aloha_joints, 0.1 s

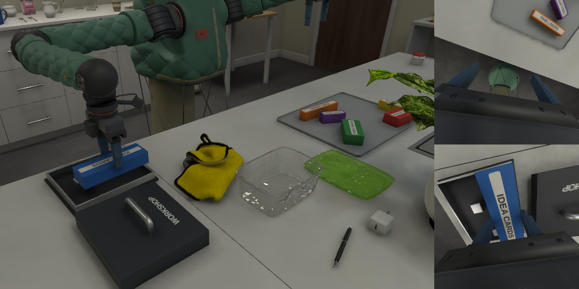R joints 122 88 -117 86 91 -94 -87, 623 -842 98, 0 0 -100, 100 -8 0, 57. L joints 114 41 -89 115 -67 97 -105, 634 97 306, 0 0 -100, 0 -100 0, 110. Torso joints 467. Base. Camera 1334 -1222 573, -59 64 -50, 73 68 0
[1.990, 0.716, -1.562, 1.999, -1.168, 1.691, -1.832, 1.00, 2.125, 1.544, -2.050, 1.508, 1.581, -1.639, -1.527, 0.52, 0.467, 0.000, 0.000, 0.000]

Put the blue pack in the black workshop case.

[1.990, 0.716, -1.562, 2.000, -1.167, 1.691, -1.831, 1.00, 2.121, 1.545, -2.050, 1.508, 1.580, -1.633, -1.526, 0.43, 0.467, 0.000, 0.000, 0.000]
